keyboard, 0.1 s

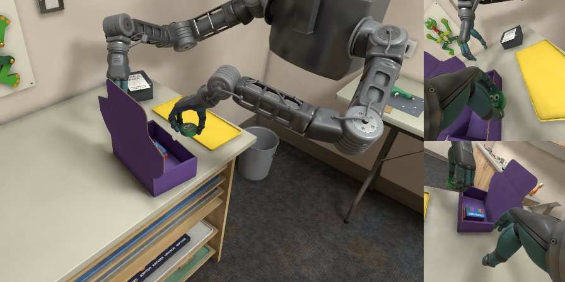R -238 620 997, 0 100 -6, 9 -5 -99, 72, tips 15 3 125, 22 90 126, 4 90 125, -13 91 122. L -21 643 886, 0 100 1, 90 0 -44, 47, tips 15 -14 124, 21 -76 125, 4 -77 125, -12 -72 122. Base. Camera 1577, 5 61 79, 100 -8 0

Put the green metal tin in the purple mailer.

L> a13 r1 s19 e1 x15
